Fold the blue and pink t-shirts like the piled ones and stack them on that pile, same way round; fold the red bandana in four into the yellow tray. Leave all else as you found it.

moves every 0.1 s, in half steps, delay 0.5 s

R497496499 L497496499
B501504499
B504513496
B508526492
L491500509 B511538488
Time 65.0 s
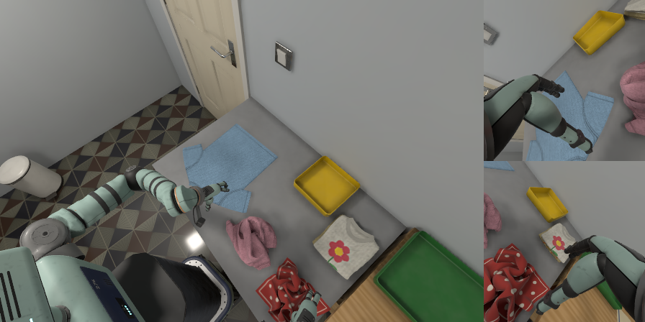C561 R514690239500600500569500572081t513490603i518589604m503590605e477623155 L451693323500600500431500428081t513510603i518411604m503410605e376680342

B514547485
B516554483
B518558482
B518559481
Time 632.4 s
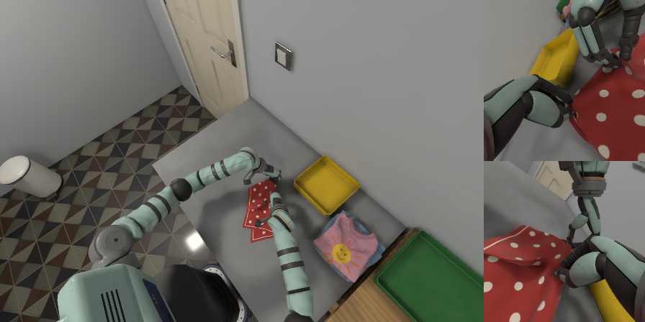C561 R501731330492598517510483598000t514538602i514549605m504546604e510687226 L504733356506600499400506508000t514463602i522453605m504457604e410702337

R498496497
hold
hold
L499496498
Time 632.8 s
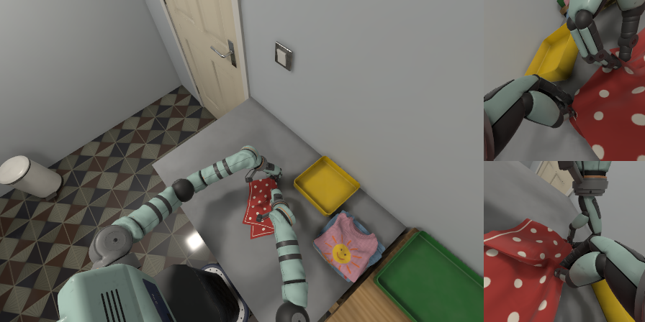C561 R503735334492599515510486599000t514538602i514549605m504546604e506687231 L505737360506600499400506506000t514463602i522453605m504457604e413702336

hold
R499496494
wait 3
Rt502518491i503483493m500494497
Rt500509497i503489497m500497499
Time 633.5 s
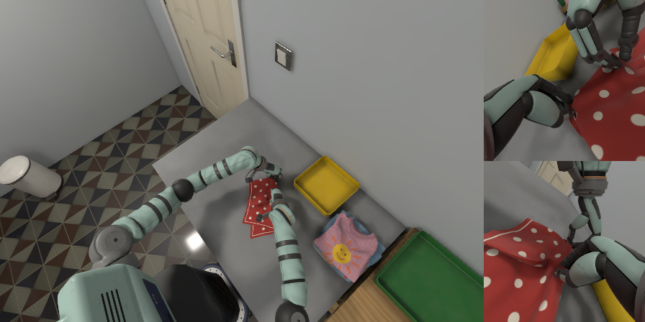C561 R502735335492599515510486599000t514538602i514549605m504546604e505687231 L506737360506600500400506506000t514463602i522453605m504457604e412702336

Rt498495501i502498499m500504501
Rt497490502i501502500m500506501
Rt496489502i501503500m499506501
hold
Rt499494500i500504500m500504500
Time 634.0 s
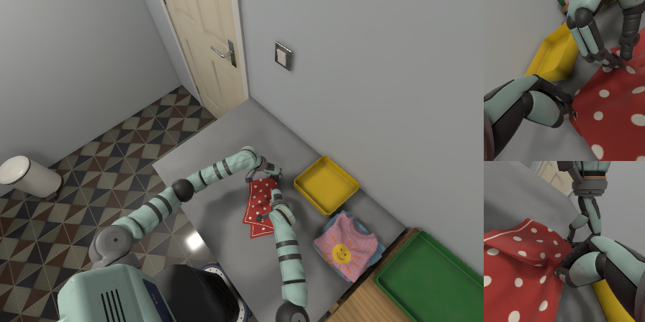C561 R502735334492599515510486599000t516537603i517549605m504545604e505687231 L506737360506600500400506506000t514463602i522453605m504457604e412702336

R499494498t500497500i500503500
hold
hold
Rt500497500i500503500m500503500
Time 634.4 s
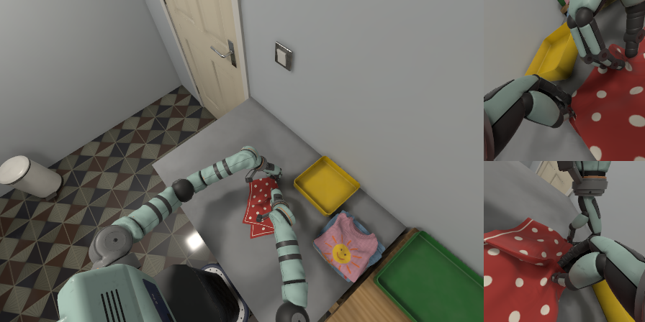C561 R502735334492599515510486599011t512527605i518551605m503552605e506687231 L505737360506600500400506506000t514463602i522453605m504457604e412702336

R498494497500502500500i500503500
R499486494499504498500t500495500i500505500m500505500
R498474492499506498500
R498464492500510500500t501495500i500504500m500504500e510476497
R499458489501510497500i500503500m500503500
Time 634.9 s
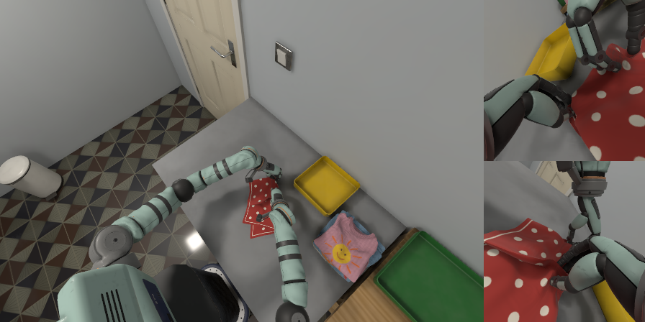C561 R503734334492599515510486599017t512524605i518554605m504554605e505687231 L505737360506600500400506506000t514463602i522453605m504457604e413702336

R498464485499512498500t500496500i500504500m500504500
R498474485499516498500t500497500
R493486483497520499500t500497500i500504500m500503500
R489494476496528500500i500502500
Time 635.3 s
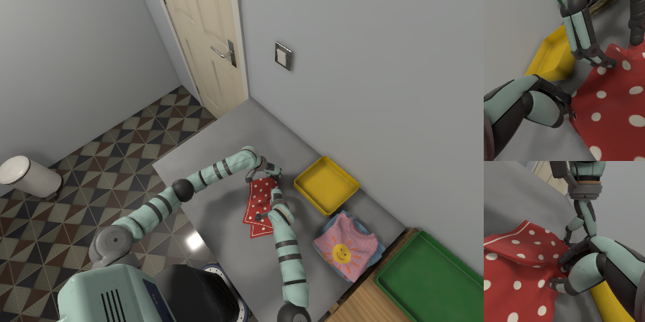C561 R502731334493599515513486598027t512520605i518559605m504559605e506686231 L506737360506600500400506506000t514463602i522453605m504457604e412702336

R487496468496534500500t500497500i500502500m500502500
R482498464496536497500
R479498462496536497500t500497500i500502500m500502500
R478498460496536500500
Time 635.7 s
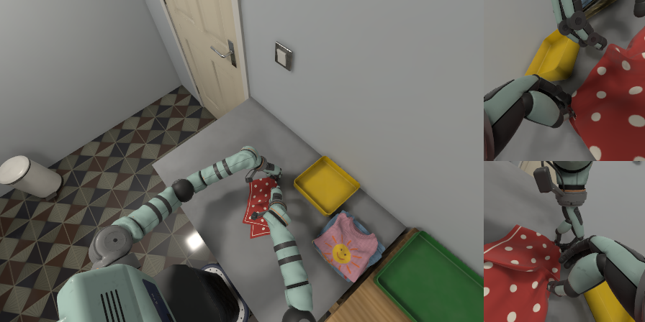C561 R502725331496599515524487596035t513516605i518563605m504563605e509681229 L505737360506600500400506506000t514463602i522453605m504457604e413702336

R478498460496536500500t500498500i500503500m500502500
R479498462496536500500
R482498467495534498500t500498500m500502500
R483500473495532498500
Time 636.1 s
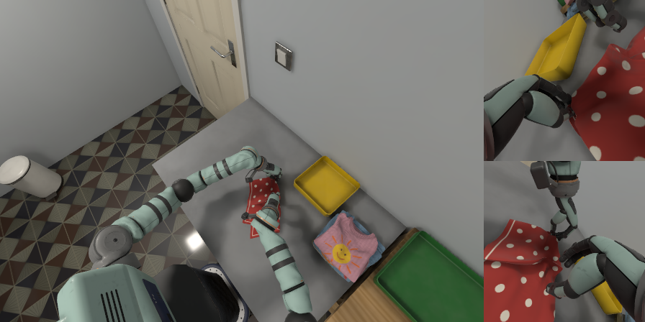C561 R499725324501599512550489586040t513513605i518565605m504566605e511681227 L505737360506600500400506506000t514463602i522453605m504457604e413702336

R486500478497528499500i500501500
R487502480498524501500
R488506482498522501500m500501500e491500512
R490508483497520499500
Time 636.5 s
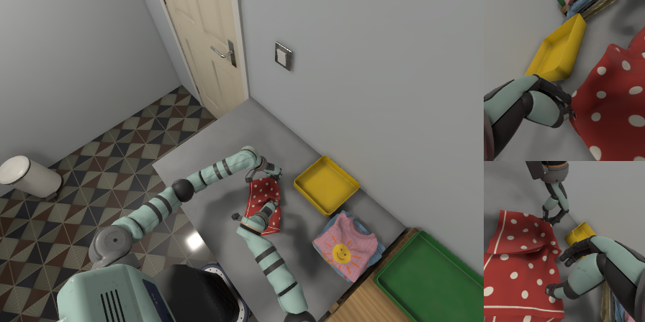C561 R495725316504600509569491572044t512511605i518568605m504567605e510682227 L505737360506600500400506506000t514463602i522453605m504457604e413702336

R491510484497520499500
R490512485498520501500
R492512486500518500500t500499500i500501500
R493512488499518498500
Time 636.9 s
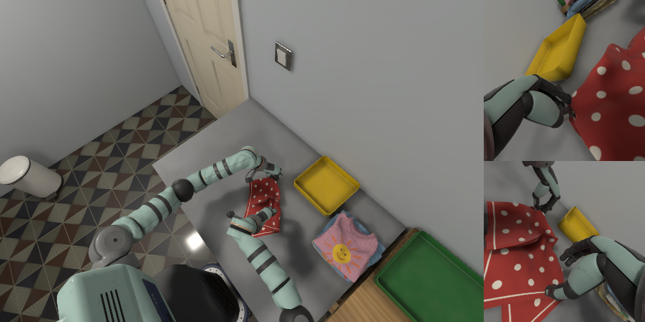C561 R492726312505600506582492557046t512510605i518569605m504569605e508683230 L505737360506600500400506506000t514463602i522453605m504457604e413702336

R491514489497518499500
R492514490500516500500
R494510494500512500500
hold
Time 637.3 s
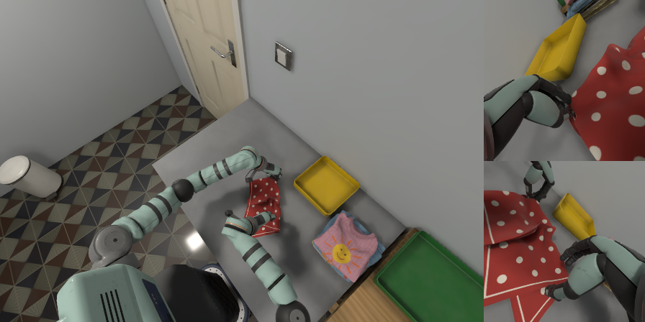C561 R490729309506600504590493544047t512510605i518569605m504569605e506683233 L505737360506600500400506506000t514463602i522453605m504457604e413702336

R501496497500502500500
hold
hold
R498502497500498500500
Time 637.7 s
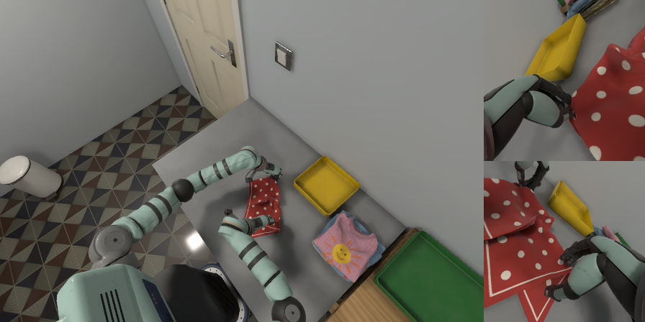C561 R489733307507600503594492532048t512509605i518570605m504569605e503685235 L505737360506600500400506506000t514463602i522453605m504457604e413702336

R498506497
R499510498500496500500
R499512498501494502500i500499500
R497512499501494502500
R496514497498494501500t500501500
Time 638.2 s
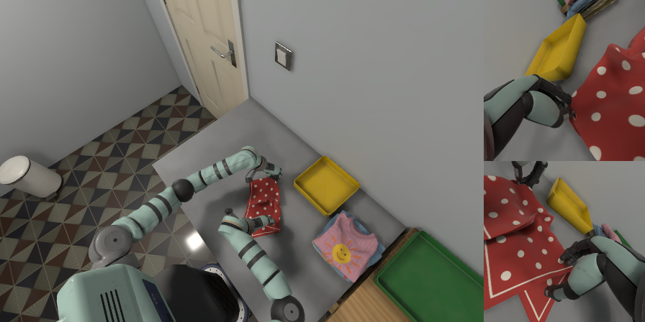C561 R489733307507600502595493531048t512509605i518570605m504569605e503685235 L505737360506600500400506506000t514463602i522453605m504457604e413702336

R498514497498494501500
R499512498501496502500
R499508498501496502500
R499506498500496500500
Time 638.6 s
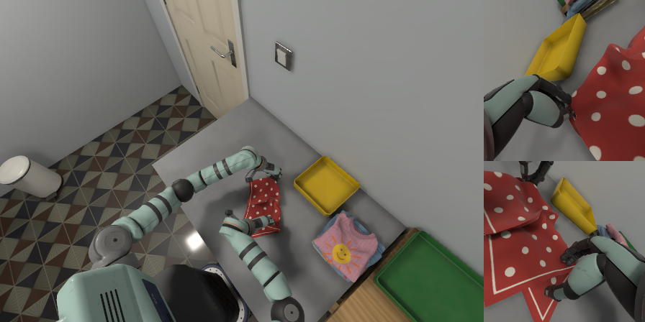C561 R489736308506600503594493534048t512509605i518569605m504569605e503687234 L505737360506600500400506506000t514463602i522453605m504457604e413702336

hold
Rt501500500
hold
hold
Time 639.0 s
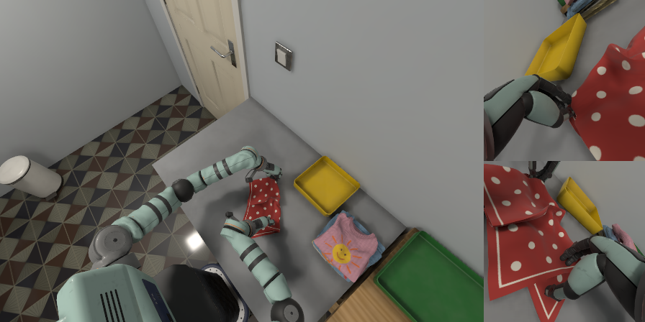C561 R488739308505600502593494537047t512510605i518569605m504569605e503689234 L505737360506600500400506506000t514463602i522453605m504457604e413702336

R503504496500504500500t501498500i500501500m500501500
R503504496502508499500t501496500i500503500m500502500
R503504496502510499500t501496500m500503500
R504504495499510498500t501496500
R503504496499508498500t501495500i500503500m500503500
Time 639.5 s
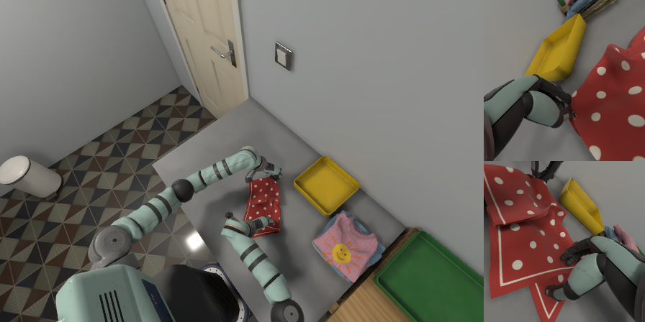C561 R488740308505600502592495539047t512510604i518569605m504569605e503689234 L505737360506600500400506506000t514463602i522453605m504457604e413702336

R503504496501508497500
R503504496501508497500t501494500i500503500m500503500
R503504496500508500500t502495501m500502500
R503504496500508500500t502493500i500503500m500503500
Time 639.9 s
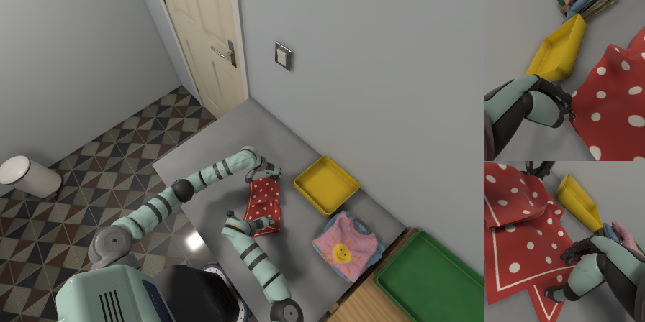C561 R489740308504600502594495533052t513507604i518571605m504572605e502689234 L505737360506600500400506506000t514463602i522453605m504457604e413702336

R503504496501506497500t502494500m500502500
R503504496501506497500t502493500i500504500m500504500
R503504496501506497500t502494500
R503504496501506497500t502494500i500504500m500504500
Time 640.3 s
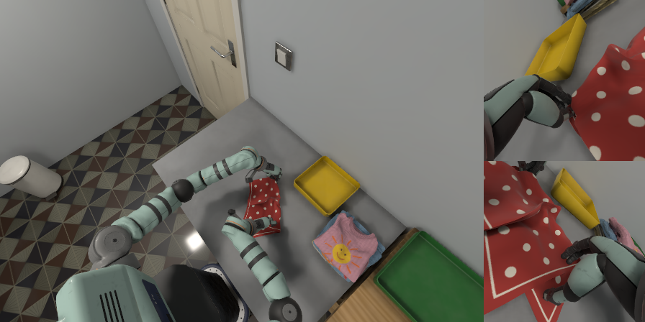C561 R490740307505600501596495528058t512504604i518574605m503574605e502689235 L505737360506600500400506506000t514463602i522453605m504457604e413702336

R503504496501506497500t502495499i499504500m500504500
R503504496501506497500t501496499
R503504496499506498500t501496499i500503500m500504500
R503504496499504498500t501498500i500502500
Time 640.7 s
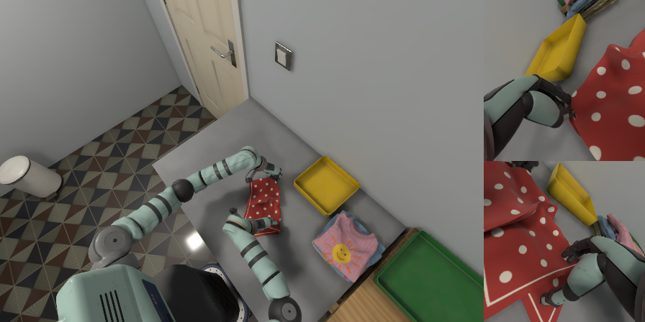C561 R491740307504600501597496523069t513496604i518578605m503578605e501689235 L505737360506600500400506506000t514463602i522453605m504457604e413702336

R503502496501504497500t501498500i500503500m500503500
R503502496501506497500m500503500
R503502496i500502500m500503500
R503502496501504497500t501500500i500502500m500503500
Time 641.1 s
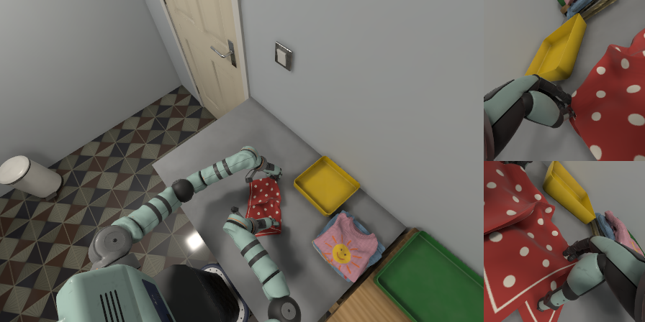C561 R492740307504600501598496519078t513491603i518583605m503582605e501689236 L505737360506600500400506506000t514463602i522453605m504457604e413702336

R503502496m500503500
R502502495500502500500t501502500
R500502496t501503501m500502500
Rt501504501
